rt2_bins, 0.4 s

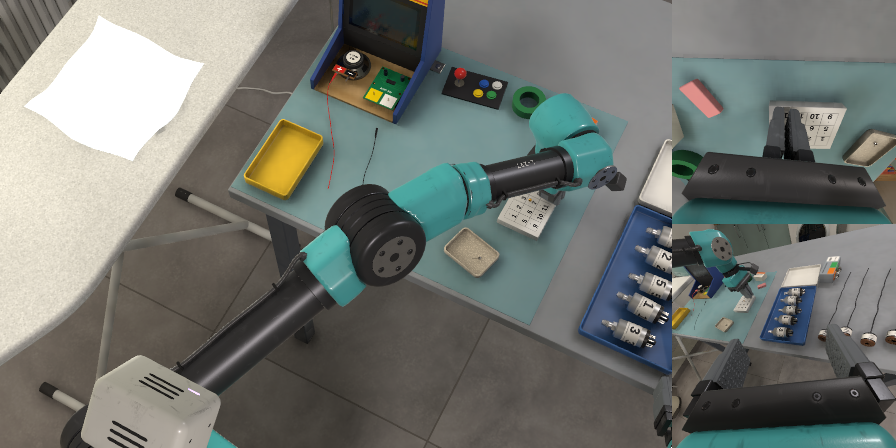R 546 -393 1034, 81 47 -34, 46 -88 -11, 94. L 805 -38 861, -2 -8 -100, -100 2 1, 5. Camera -38 -287 2350, 35 31 -89, 59 -80 -5

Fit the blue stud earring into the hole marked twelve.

0 128 128 128 128 128 128 0 128 128 127 128 128 128 241
